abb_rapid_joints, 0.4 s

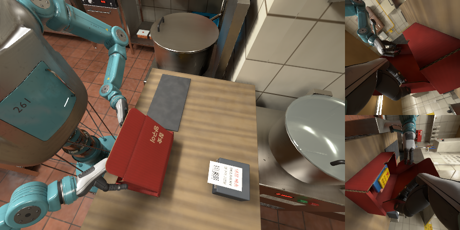R joints 27 57 -48 132 23 -37 -19, 447 -146 138, 74 0 -68, 16 97 18, 3, tips 14 27 124, 21 44 123, 3 48 124. L joints 36 42 -84 118 -73 -43 33, 444 49 139, 100 -2 -6, 1 97 -24, 0, tips 15 -30 124, 22 -41 122, 3 -46 124. Torso joints 364. Camera 605 -188 649, -12 50 -85, 97 23 -1
T_ROB_R: MoveAbsJ [27.3,56.7,-48.0,132.0,23.2,-37.0,-18.5], vmax, fine, tool0;
T_ROB_R: g_MoveTo 3.5;
T_ROB_R: Set_thumb [14.2,27.4,123.9];
T_ROB_R: Set_index [20.9,44.0,123.3];
T_ROB_R: Set_middle [3.3,47.8,124.3];
T_ROB_L: MoveAbsJ [35.9,41.8,-83.8,117.9,-72.7,-43.3,32.5], vmax, fine, tool0;
T_ROB_L: g_MoveTo 0.0;
T_ROB_L: Set_thumb [14.7,-29.8,124.1];
T_ROB_L: Set_index [21.6,-41.0,122.2];
T_ROB_L: Set_middle [2.6,-45.7,124.5];
Set_torso [363.6];

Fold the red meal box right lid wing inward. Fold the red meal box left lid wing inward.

T_ROB_R: MoveAbsJ [19.9,69.7,-39.8,138.9,25.4,-28.8,-9.8], vmax, fine, tool0;
T_ROB_R: g_MoveTo 38.1;
T_ROB_R: Set_thumb [15.2,12.1,123.9];
T_ROB_R: Set_index [22.5,72.4,124.7];
T_ROB_R: Set_middle [3.5,69.7,124.3];
T_ROB_L: MoveAbsJ [35.9,41.6,-83.8,117.6,-72.8,-43.3,32.8], vmax, fine, tool0;
T_ROB_L: Set_thumb [20.1,-48.4,118.1];
T_ROB_L: Set_index [18.8,-33.9,118.4];
T_ROB_L: Set_middle [5.6,-36.3,118.7];
